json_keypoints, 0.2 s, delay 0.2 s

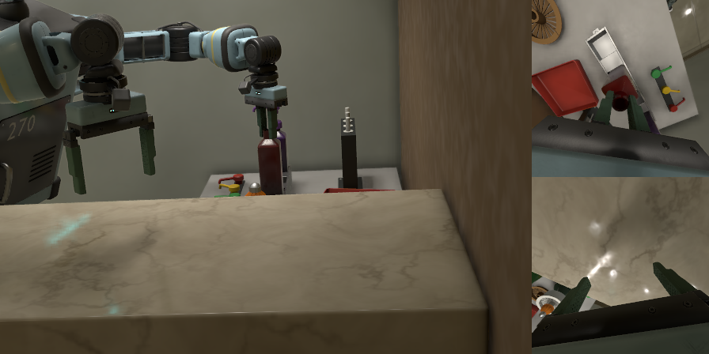R 552 -420 359, 0 1 -100, -50 -86 0, 110. L 484 425 210, 0 0 -100, -88 47 0, 25. Base. Camera 1201 -1462 705, -35 89 -29, 94 34 -7
{"right": {"points": [552.0, -420.8, 478.6, 584.3, -363.9, 358.9, 518.8, -476.2, 358.4]}, "left": {"points": [484.6, 425.0, 330.0, 464.4, 435.9, 210.1, 504.2, 414.8, 210.0]}, "base": [0.0, 0.0, 0.000]}

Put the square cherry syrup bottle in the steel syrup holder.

{"right": {"points": [551.9, -420.8, 478.9, 584.2, -363.9, 359.1, 518.7, -476.3, 358.7]}, "left": {"points": [485.0, 424.6, 301.8, 449.5, 443.7, 182.0, 520.1, 406.2, 181.7]}}
